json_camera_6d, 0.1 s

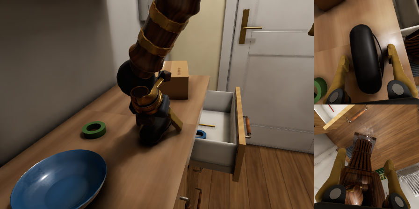R 471 -208 538, 5 89 45, 89 -24 38, 100. L 5 51 545, 21 48 85, 95 10 -29, 100. Camera 486, -4 -89 -45
{"right": {"position": [0.471, -0.208, 0.538], "rotation": [-0.446, -0.383, 0.809, 0.894, -0.239, 0.380], "gripper": 0.100}, "left": {"position": [0.005, 0.051, 0.545], "rotation": [0.224, -0.871, 0.438, 0.952, 0.099, -0.291], "gripper": 0.100}}

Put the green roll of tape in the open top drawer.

{"right": {"position": [0.471, -0.208, 0.538], "rotation": [-0.446, -0.384, 0.808, 0.894, -0.239, 0.380], "gripper": 0.100}, "left": {"position": [-0.003, 0.032, 0.523], "rotation": [0.231, -0.866, 0.443, 0.951, 0.106, -0.289], "gripper": 0.100}}
